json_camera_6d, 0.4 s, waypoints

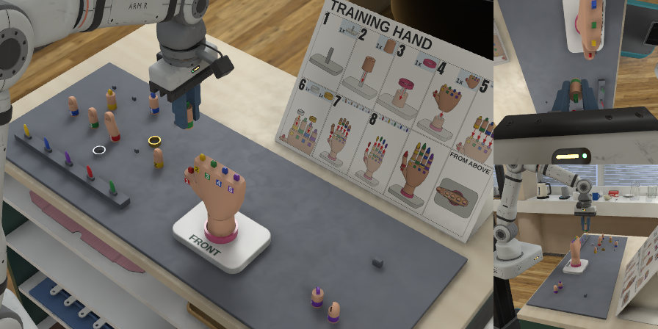R -97 -79 1285, 0 73 69, -63 53 -56, 18. Camera 1906, 0 -73 -68
{"arm": {"position": [-0.097, -0.079, 1.285], "rotation": [0.773, 0.437, -0.459, -0.634, 0.529, -0.564], "gripper": 0.018}}

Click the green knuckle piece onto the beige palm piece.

{"arm": {"position": [-0.058, -0.042, 1.220], "rotation": [0.773, 0.433, -0.464, -0.635, 0.525, -0.567], "gripper": 0.000}}
